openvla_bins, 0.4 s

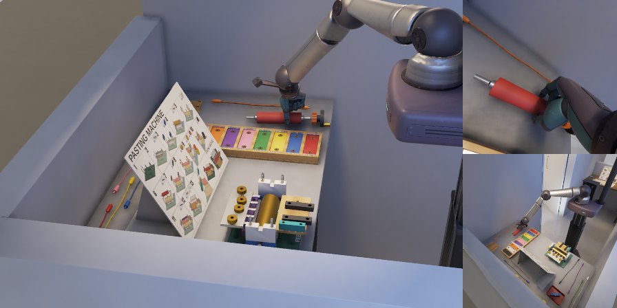R 191 -124 2263, 3 84 55, 23 -54 81, 19, tips 13 23 124, 17 70 125, 6 44 71, -10 40 63, -21 39 57. Base. Camera 1156, -3 -84 -54

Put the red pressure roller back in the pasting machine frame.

122 109 83 127 104 114 9 129 128 128 129 128 126 128 128 125 128 129 125 127 129 125 128 128 128
